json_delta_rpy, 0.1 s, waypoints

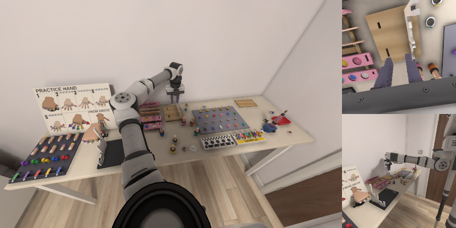R 854 -147 134, 0 1 -100, 0 -100 -1, 26. Base. Head -10 45. Camera 250 -14 626, 70 -12 -71, -17 -98 0

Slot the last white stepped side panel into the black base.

{"arm": {"position": {"x": 18.4, "y": -33.7, "z": -4.0}, "rotation": {"roll": 0.2, "pitch": -0.6, "yaw": -0.2}}, "base": {"forward": 0.1, "left": -0.2, "turn_left": 0.0}, "head": {"pan": -0.3, "tilt": 0.1}}
